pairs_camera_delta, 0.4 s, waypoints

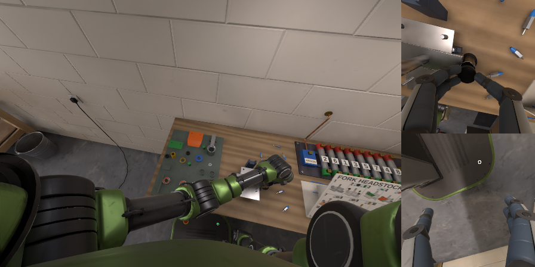R 206 710 957, 3 47 88, 37 -83 42, 126, tips 0 -75 146, 12 74 147, -12 74 147. L 374 259 807, -5 53 85, 100 8 0, 23, tips 0 20 144, 12 -20 146, -12 -20 147. Base. Camera 1726, 0 -54 -84

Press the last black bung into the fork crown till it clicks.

R: position x=+0 y=+0 z=+0 thumb thumb_x=+0 thumb_y=+0 thumb_z=+0 | L: position x=-2 y=+0 z=+1 rotation rx=-0.3 ry=+0.0 rz=+0.0 grip=-15 thumb thumb_x=+0 thumb_y=-33 thumb_z=-17 index index_x=+0 index_y=+31 index_z=-15 middle middle_x=+0 middle_y=+33 middle_z=-16
